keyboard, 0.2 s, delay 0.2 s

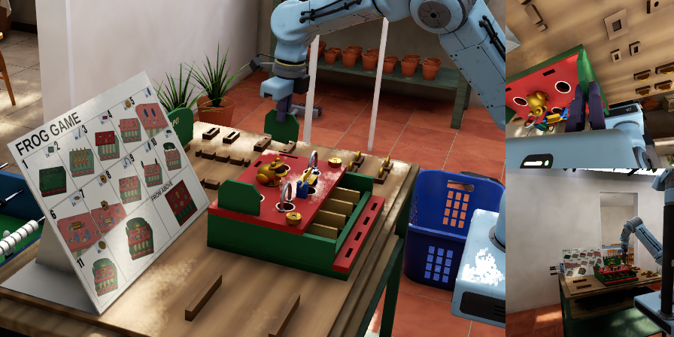R 94 554 1480, -4 100 1, 53 1 85, 6. Camera 730, 2 42 91, 100 -5 0

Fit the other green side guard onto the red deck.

> d2 f4 s4 q1 x1
